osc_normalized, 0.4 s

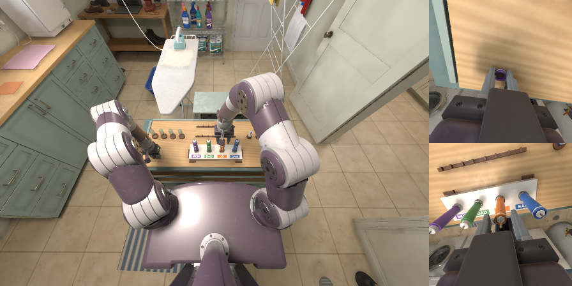R 415 -46 170, 0 0 -100, 0 -100 0, 46. L 385 370 26, -1 -1 -100, 0 -100 1, 25. Base. Head 0 60. Camera 9 2 858, 50 0 -87, 0 -100 0

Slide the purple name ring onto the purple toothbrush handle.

[0.001, 0.001, 0.027, 0.000, 0.000, 0.000, 0.02, -0.001, 0.000, 0.023, 0.000, 0.000, 0.000, 0.58, 0.000, 0.000, 0.000, 0.000, 0.000]
